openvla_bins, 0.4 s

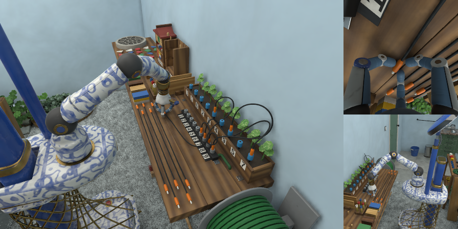R -49 -7 1241, -2 77 63, -90 27 -35, 24, tips 0 -20 133, 17 10 133, -17 10 133. Base. Camera 750, -3 -79 -61

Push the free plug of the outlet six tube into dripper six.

128 129 129 128 128 128 43 128 128 128 128 128 128 128 128 128 128 128 128
